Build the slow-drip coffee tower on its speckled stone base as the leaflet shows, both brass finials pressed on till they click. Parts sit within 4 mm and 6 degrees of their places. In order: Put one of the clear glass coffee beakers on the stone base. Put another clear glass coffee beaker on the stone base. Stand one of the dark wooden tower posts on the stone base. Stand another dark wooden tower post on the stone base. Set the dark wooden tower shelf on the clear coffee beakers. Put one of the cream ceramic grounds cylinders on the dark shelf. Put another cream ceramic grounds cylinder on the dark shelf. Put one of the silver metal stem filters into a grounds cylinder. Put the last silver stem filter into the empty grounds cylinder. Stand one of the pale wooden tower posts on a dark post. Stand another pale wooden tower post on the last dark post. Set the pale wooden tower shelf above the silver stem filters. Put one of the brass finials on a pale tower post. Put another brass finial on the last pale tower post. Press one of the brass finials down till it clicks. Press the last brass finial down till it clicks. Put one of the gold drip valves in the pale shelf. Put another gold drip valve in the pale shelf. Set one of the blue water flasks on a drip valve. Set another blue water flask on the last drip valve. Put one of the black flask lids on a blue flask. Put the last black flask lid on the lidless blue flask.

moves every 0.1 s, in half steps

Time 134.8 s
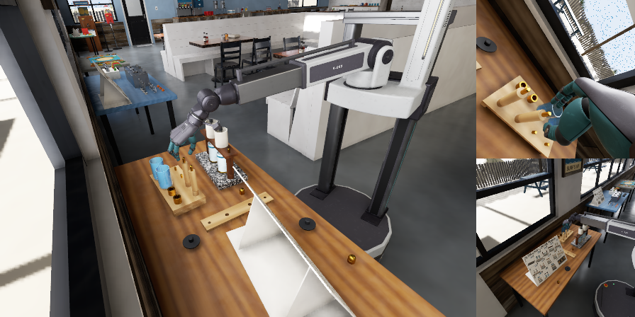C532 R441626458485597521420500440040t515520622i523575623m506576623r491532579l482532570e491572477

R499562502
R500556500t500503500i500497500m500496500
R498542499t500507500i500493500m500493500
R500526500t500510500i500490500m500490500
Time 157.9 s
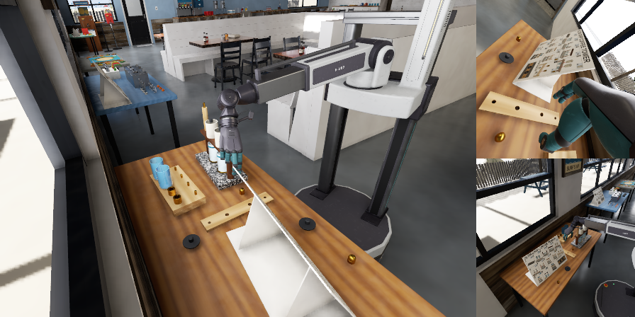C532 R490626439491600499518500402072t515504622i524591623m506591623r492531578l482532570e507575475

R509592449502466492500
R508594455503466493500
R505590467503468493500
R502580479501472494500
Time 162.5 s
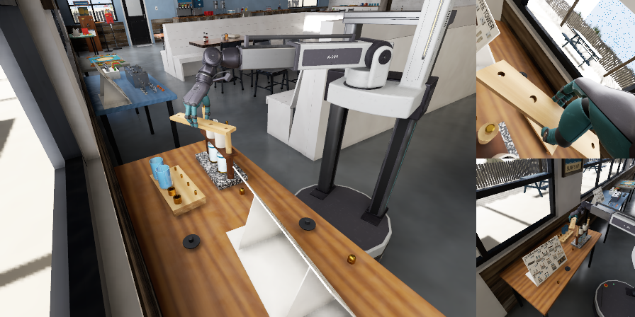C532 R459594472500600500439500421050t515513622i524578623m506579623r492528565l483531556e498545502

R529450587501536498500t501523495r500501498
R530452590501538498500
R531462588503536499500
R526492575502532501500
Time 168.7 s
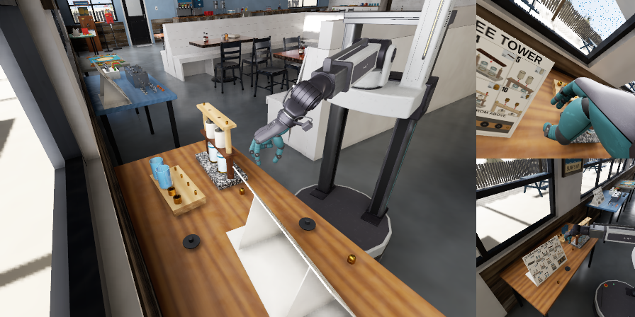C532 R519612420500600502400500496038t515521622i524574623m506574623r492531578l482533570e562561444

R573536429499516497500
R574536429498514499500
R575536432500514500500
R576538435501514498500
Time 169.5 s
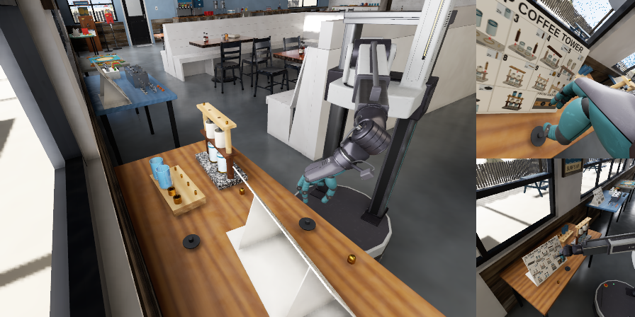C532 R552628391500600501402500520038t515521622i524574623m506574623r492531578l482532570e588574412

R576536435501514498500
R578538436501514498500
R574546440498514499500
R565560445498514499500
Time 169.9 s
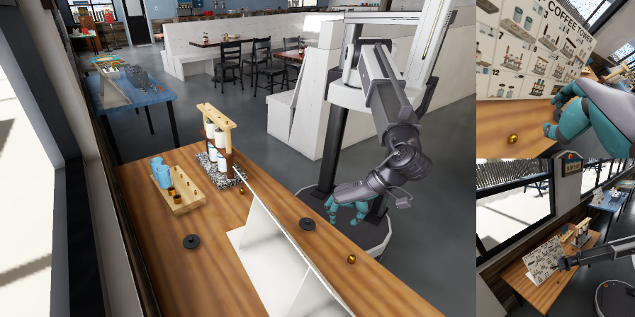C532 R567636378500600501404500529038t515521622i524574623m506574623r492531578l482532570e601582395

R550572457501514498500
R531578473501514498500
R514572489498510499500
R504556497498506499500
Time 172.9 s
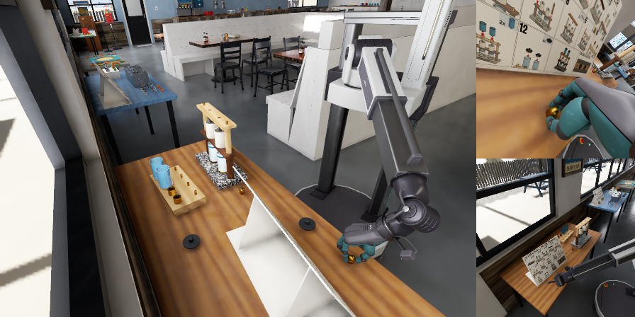C532 R577667370500600501408500540016t515533621i523564623m506564622r492530574l483530565e607608385

Rt500508498i500495499m500495499r500499496l501499496
Ri500494499r500499496l501500497
Rt500509497m500495498r500499496l501500497
Rt501510497i499494499m500495498r500499496
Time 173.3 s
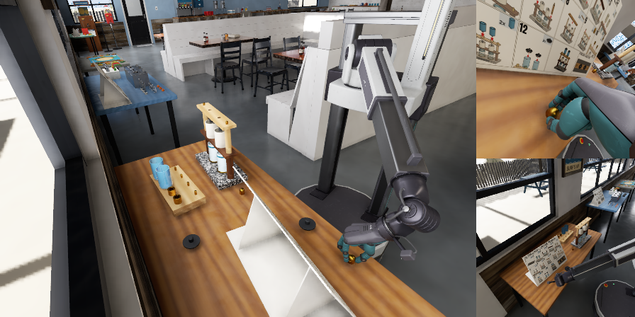C532 R577667370500600501408500540015t515533621i524563623m506563622r492529569l484530560e607608385

Rt501511497r500499496l500501498
Rr500500496
R498496499t501512496i499494499m499494498l500501499
R498482499l500501499
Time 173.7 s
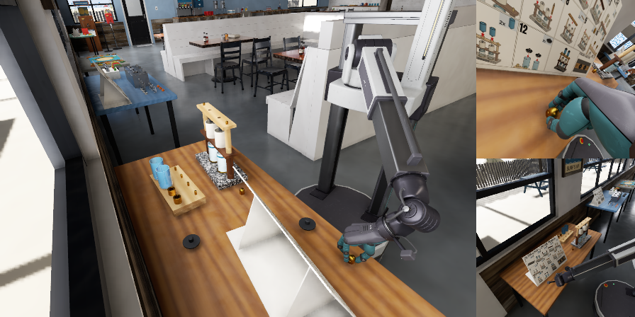C532 R577667370500600501408500540014t515533622i524563623m506563622r492528566l484531557e607608385

R497462501i499493499r499500497
R491434509
R482414518t502513495r500501498
R467412535
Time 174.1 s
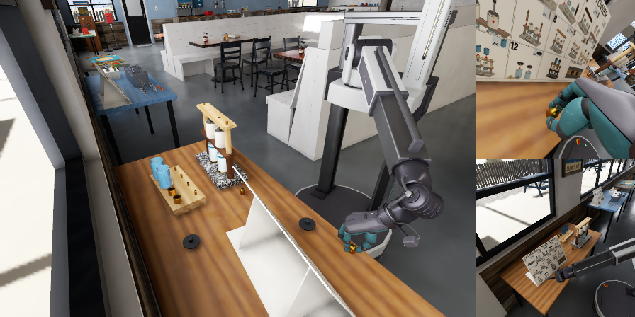C532 R575654372500600501408500540014t515533621i524563623m506562622r492528564l483531556e606597387

R451422550i499493498m500494498
R441438562
R434450568
R432456571
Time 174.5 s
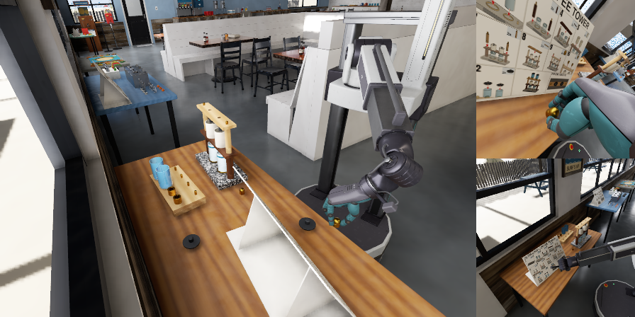C532 R564640384501600501408500540014t515534621i524563623m506562623r492529564l483531556e596584400

R431456573
R431456573
R431458573
R429456572
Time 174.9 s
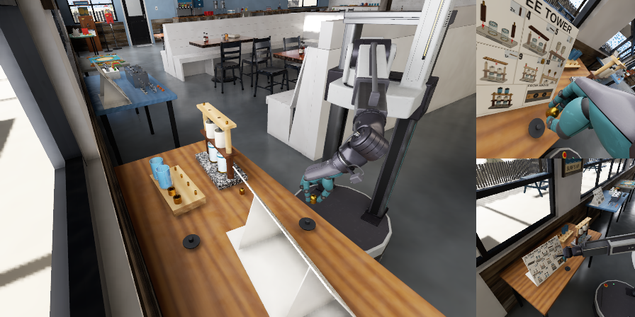C532 R549631400501600501408501540014t515534621i524563623m506562623r492529564l483531556e585576415

R429456572
R431458573
R431456573
R431456573
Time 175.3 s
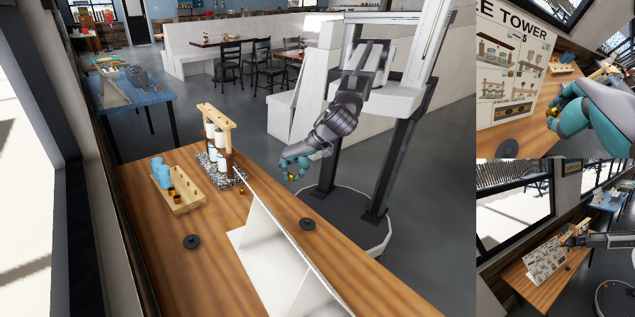C532 R535621416501600501408501540014t515534621i524563623m506562623r492529564l483531556e573568430

R430456571
R429458572
R431458573
R431458573
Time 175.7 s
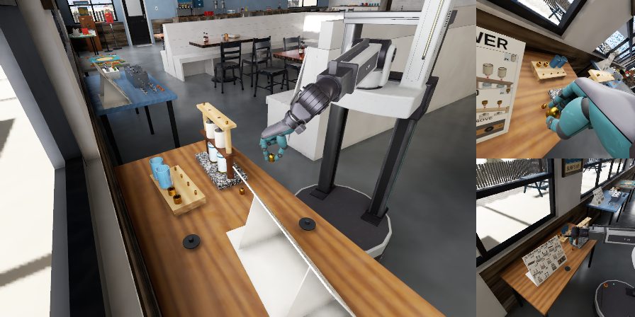C532 R521612432501600501408501540014t515534621i524563623m506562623r492529564l483531556e562560444

R432456571
R432458571
R431458573
R431458573
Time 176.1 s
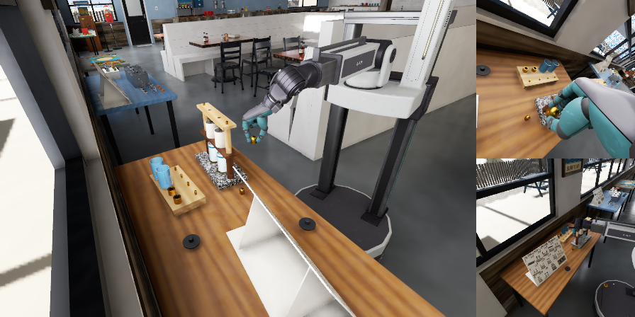C532 R506603448501600501408501540014t515534621i524563623m506562623r492529564l483531556e551552457

R432456571
R432456571
R432458571
R437462565
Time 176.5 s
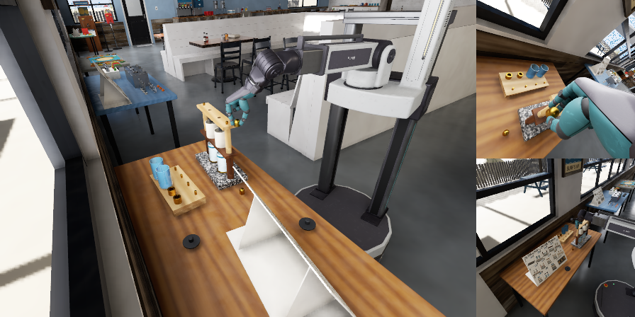C532 R492593463501600500408501540014t515534621i524563623m506562623r492529564l483531556e539545470

R444468555
R465490536
R482510518
hold
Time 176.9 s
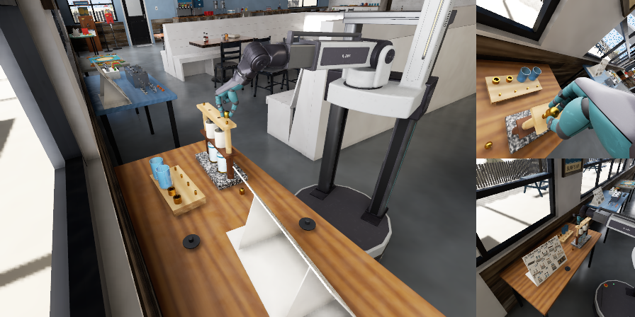C532 R484591472501600500408501540014t515534621i524563623m506562623r492529564l483531556e532542477

R498504499
hold
hold
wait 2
R499502497
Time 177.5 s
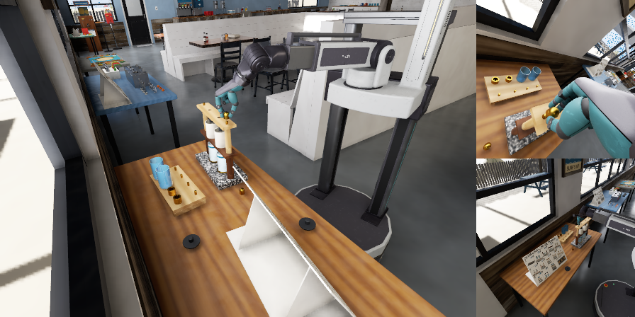C532 R484591472500600501408500540014t515534621i524563623m506562623r492529564l483531556e532543477

hold
hold
hold
R497506501
R496512500
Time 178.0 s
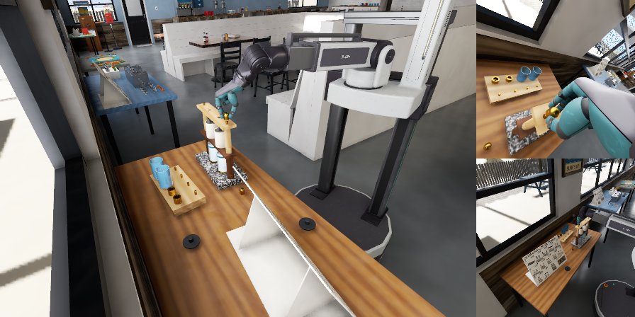C532 R484592472500600501408500540014t515534621i524563623m506562623r492529564l483531556e532544477

R496514500
R497512501
R500510500
R500510500i498492498
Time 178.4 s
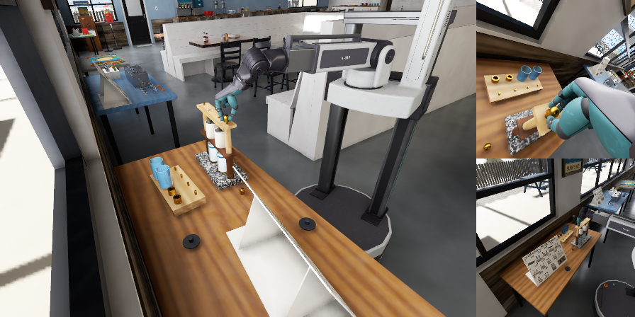C532 R484594472500600501408500540013t515534621i524563623m506562623r492529564l483531556e532546477

hold
R498506499
hold
hold
hold
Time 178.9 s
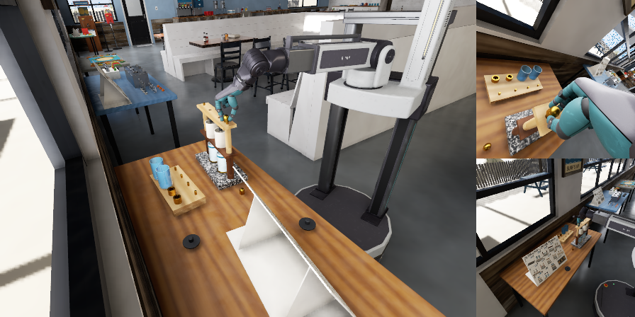C532 R484595472500600501408500540013t515535621i524563623m506562623r492529564l483531556e532546477

R498492499i498491498m500493497
R498482499
R498484499
hold
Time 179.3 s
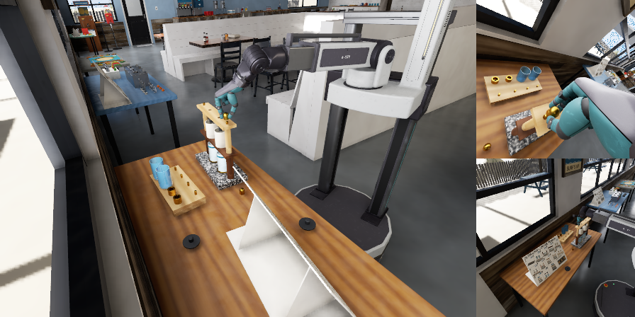C532 R484592472500600501408500540013t515534621i523563623m506562622r492529564l483531556e532544477

hold
hold
R499500497498500499500
R500500496496500500500
R500502496
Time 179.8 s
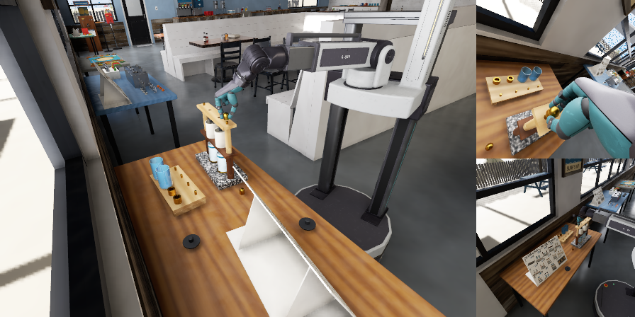C532 R484592472500600499408501540013t515534621i523563623m506562622r492529564l483531556e532544477

R498506499
R498510499
R500512500
R500512500
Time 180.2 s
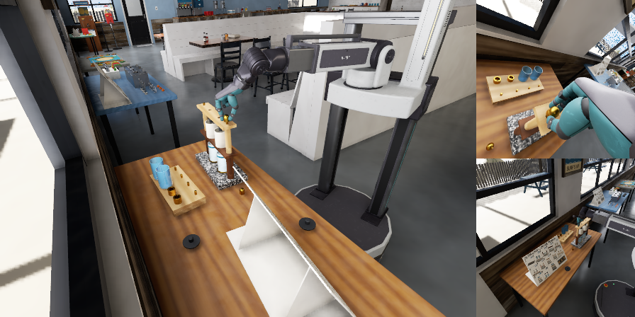C532 R484594472500600499408501540013t515534621i523563623m506562622r492529564l483531556e532545477

R498512499
hold
hold
hold
R498506499t501506498i499495499m500497499
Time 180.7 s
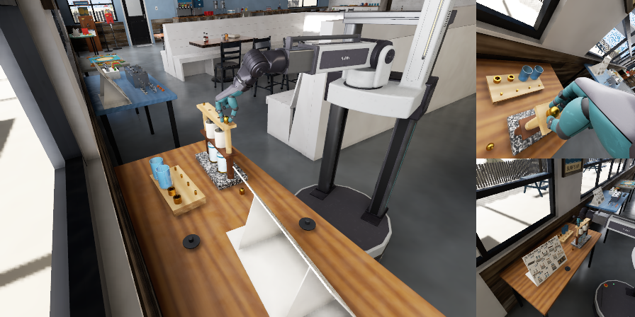C532 R484596472500600499408501540013t515534621i523563623m506562622r492529564l483531556e532547477

R498508499t500501500i500501500m500499500r500500501
R500506500t500499500m500501500r500500501
Ri500501500r500500499
Rt500499500i500501500m500501500r500500499
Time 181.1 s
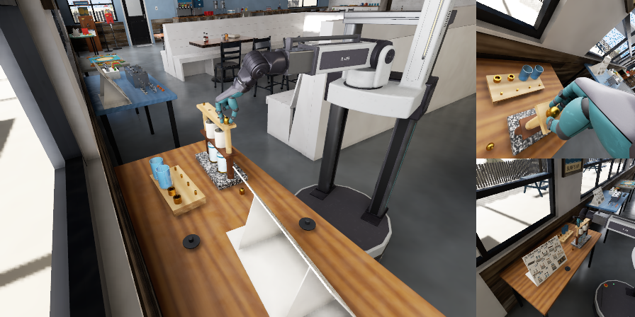C532 R484597472500600499408501540016t515532621i523565623m506563622r492529565l483531556e532547477

R498500499i500501500m500502500
Rt500495500i500505500m500506500r500500501
Rt500491500i500508500m500510500r499500503l499500502
Rt500491500r499499506l499501507
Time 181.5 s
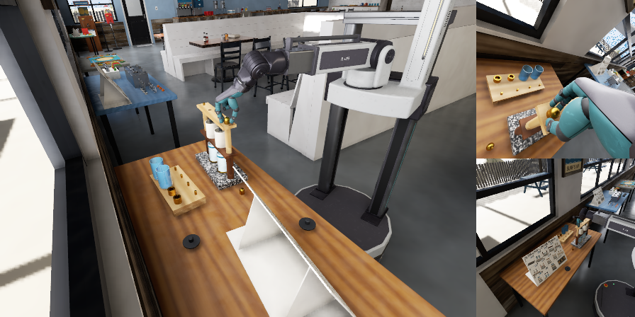C532 R484597472500600499408501540023t515530621i523568623m506567623r493529565l483531557e532547477

Rt500493500m501505500r499501509l500500507
Ri500502500l500500509
R498490499r500502505l500500505
R498476499t500499501r500501503l499501504
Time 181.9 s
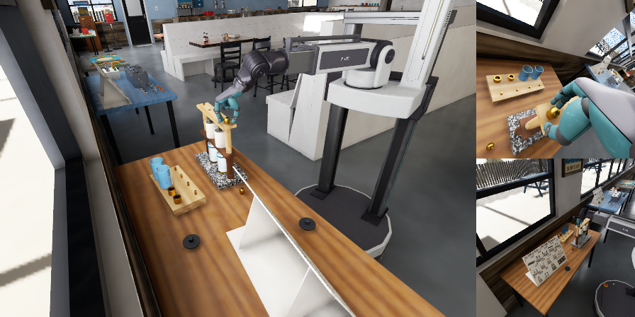C532 R484596472500600499408501540037t515521621i523574623m507574623r491530575l482531566e532547477

R494468484504500500500r500501502
R488466461509498500500r500501502l500501504
R504488442509498500500
R531522435
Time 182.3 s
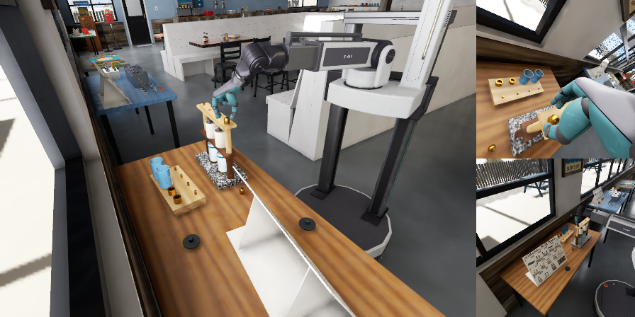C532 R483590465500600503408499539038t515521622i523574623m507574623r492531578l482532570e531542469

R550550438501500498500
R555566447498500499500
R548578457
R536588466498500499500
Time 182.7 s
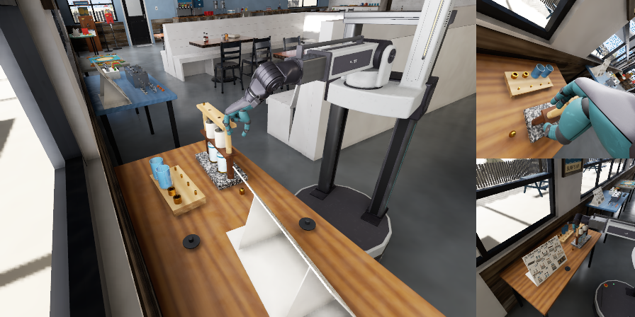C532 R494604453500600504408499539038t515521622i523574623m507574623r492531578l482532570e540553460

R521596479
R511600492496500498500
R503604499
R499604502
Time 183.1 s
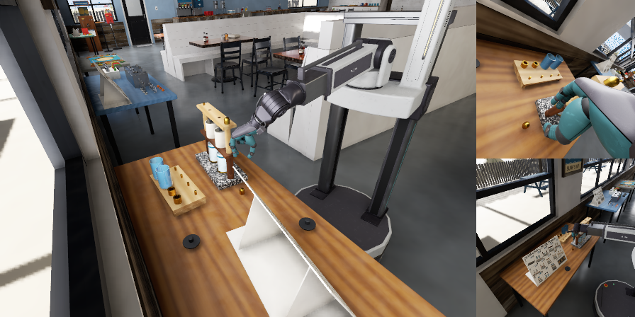C532 R498625450501600502408500539038t515521622i523574623m507574623r492531578l482532570e543571458

R499604502497500501500
R499602502
R495594506
R491582509
